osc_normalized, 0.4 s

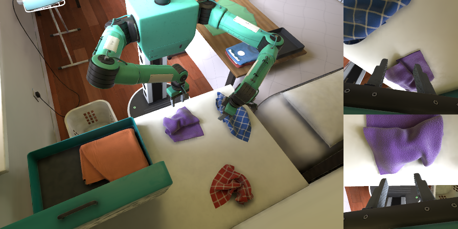R 408 -67 883, 6 1 -100, 14 -99 0, 51. L 588 97 914, -21 -18 -96, 65 -76 0, 50. Base. Camera 1031 -426 1847, -49 25 -84, 43 90 3

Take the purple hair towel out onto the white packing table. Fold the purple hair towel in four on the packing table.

[-0.025, 0.117, -0.097, 0.000, -0.023, -0.086, 0.08, -0.010, -0.185, -0.165, 0.034, -0.083, -0.356, 0.09, 0.000, 0.000, 0.000]
